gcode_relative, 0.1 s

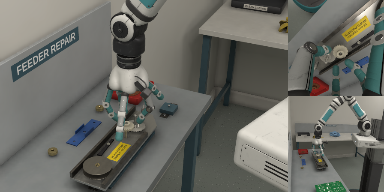R 537 123 95, 0 -1 -100, 96 28 0, 44, tips 0 -31 146, 108 -35 133, 18 24 146, -18 24 147, -110 -36 132. Base. Camera -178 808 725, 60 -62 -50, -71 -70 2

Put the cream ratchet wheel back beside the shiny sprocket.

G91 G1 X-1.6 Y3.7 Z-5.2 A0.0 B0.0 C0.0 S44.7
